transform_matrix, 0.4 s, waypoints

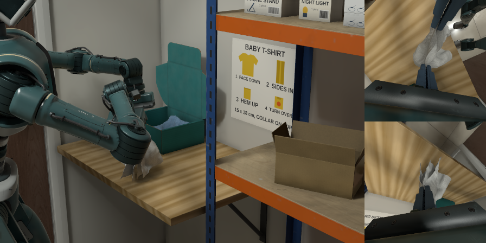R 400 49 151, 32 33 -89, -88 44 -15, 2. L 440 145 155, 12 -14 -98, -92 35 -16, 2. Base. Camera 108 -1557 754, 25 92 -31, 96 -27 -1
right matrix: -0.346 -0.883 0.316 0.400 -0.832 0.445 0.331 0.049 -0.433 -0.149 -0.889 0.151; gripper: 0.002
left matrix: -0.371 -0.921 0.117 0.440 -0.924 0.354 -0.142 0.145 0.090 -0.161 -0.983 0.155; gripper: 0.002
base: 0.000 0.000 0.000

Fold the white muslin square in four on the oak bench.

right matrix: -0.281 -0.911 0.303 0.399 -0.858 0.380 0.346 0.049 -0.430 -0.163 -0.888 0.152; gripper: 0.000
left matrix: -0.296 -0.944 0.146 0.433 -0.951 0.278 -0.133 0.150 0.085 -0.179 -0.980 0.155
